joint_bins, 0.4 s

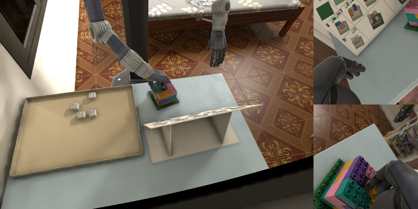R joints -21 42 -15 55 45 -80 -85, 483 131 88, 18 8 -98, -39 92 0, 14, tips 15 27 124, 15 67 125, 7 45 63, -10 43 56, -22 42 51. L joints 106 101 -136 117 35 -11 51, 303 411 132, 0 0 -100, -100 0 0, 96, tips 15 12 123, 21 -106 124, 4 -106 125, -12 -107 122, -28 -104 102. Torso joints 610. Base. Camera 1063 81 836, -55 4 -84, 2 100 4

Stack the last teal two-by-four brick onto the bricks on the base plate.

127 128 128 119 129 134 123 1 128 128 128 128 128 128 128 128 128 128 128 128 128 128 128 126 128 128 127 129 129 128 255 128 128 128 128 128 128 128 128 128 128 128 128 128 128 128 128 128 128 128
